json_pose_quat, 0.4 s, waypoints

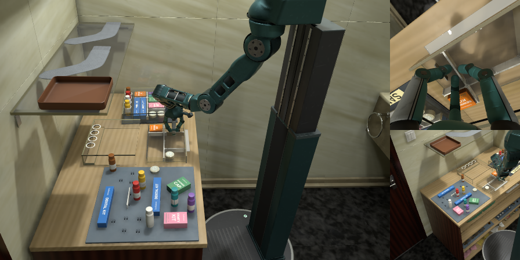R 326 -340 39, 1 2 -100, 94 34 2, 16, tips 0 -16 153, 14 8 153, -14 8 153. Base. Camera 592 1033 1014, -22 -79 -57, -97 24 4
{"arm": {"position": [0.326, -0.340, 0.039], "rotation": [0.003, -0.574, -0.819, -0.012], "gripper": 0.016, "thumb": [0.000, -0.016, 0.153], "index": [0.014, 0.008, 0.153], "middle": [-0.014, 0.008, 0.153]}, "base": [0.000, 0.000, 0.000]}

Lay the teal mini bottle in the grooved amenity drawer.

{"arm": {"position": [0.330, -0.316, 0.107], "rotation": [-0.165, -0.579, -0.798, 0.033], "gripper": 0.040, "thumb": [0.000, -0.028, 0.153], "index": [0.025, 0.014, 0.153], "middle": [-0.024, 0.014, 0.153]}}
